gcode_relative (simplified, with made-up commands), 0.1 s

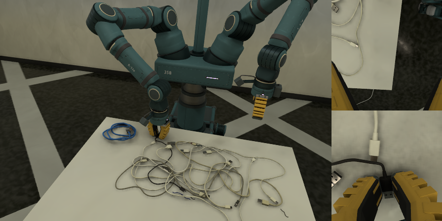R 496 -82 14, 0 0 -100, -27 -96 0, 13. L 450 270 161, 0 0 -100, -100 9 0, 87. Camera 1243 102 611, -83 -18 -53, -23 97 3

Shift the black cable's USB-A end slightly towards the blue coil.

T1 G91 G1 X0.0 Y0.0 Z0.0 A0.0 B0.0 C-0.4 S28.5
